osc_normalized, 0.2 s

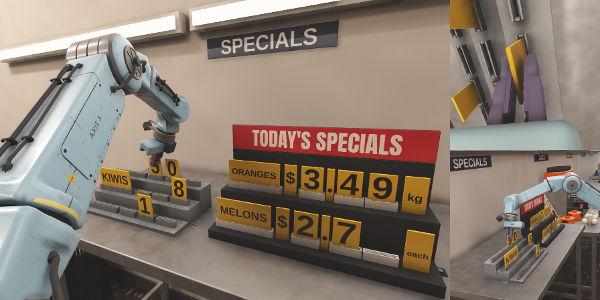R 645 335 144, 0 45 -89, 100 0 0, 9. Base. Camera 30 -233 357, 87 44 -22, 44 -90 -3

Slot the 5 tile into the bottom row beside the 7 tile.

[-0.007, 0.003, 0.006, 0.000, 0.000, 0.000, 1.00, 0.000, 0.000, 0.000]
